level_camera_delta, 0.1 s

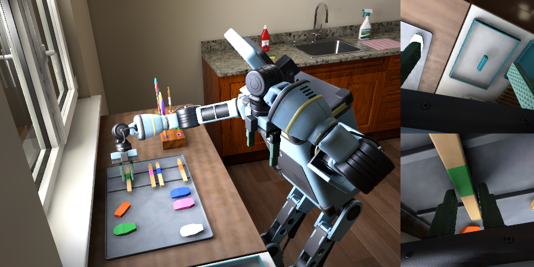R -363 878 1273, 11 88 -46, 97 0 23, 27. L 143 518 854, 0 100 0, 39 0 -92, 110. Base. Camera 903, -3 47 88, 100 6 0

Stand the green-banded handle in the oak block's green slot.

R500503499 L500500500 B500500500
